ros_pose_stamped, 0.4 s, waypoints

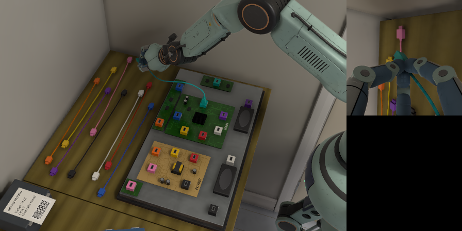R 708 -239 889, 68 -34 -64, -51 41 -76, 0, tips 0 -7 147, 7 4 146, -8 3 146. Base. Camera 247 784 1907, 21 -61 -76, -94 -33 0
pose: {position: {x: 0.7084, y: -0.2387, z: 0.8887}, orientation: {x: -0.423, y: 0.802, z: -0.343, w: 0.245}}
gripper: {position: 0.0000}
thumb: {thumb_x: 0.0000, thumb_y: -0.0069, thumb_z: 0.1466}
index: {index_x: 0.0069, index_y: 0.0036, index_z: 0.1465}
middle: {middle_x: -0.0079, middle_y: 0.0033, middle_z: 0.1462}
base: {forward: 0.0000, left: 0.0000, turn_left: 0.000}

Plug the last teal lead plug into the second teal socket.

pose: {position: {x: 0.6609, y: -0.2398, z: 0.9223}, orientation: {x: -0.223, y: 0.904, z: -0.241, w: 0.273}}
thumb: {thumb_x: 0.0000, thumb_y: -0.0016, thumb_z: 0.1439}
index: {index_x: -0.0001, index_y: 0.0002, index_z: 0.1426}
middle: {middle_x: -0.0011, middle_y: 0.0008, middle_z: 0.1425}
base: {forward: 0.0006, left: 0.0004, turn_left: 0.000}
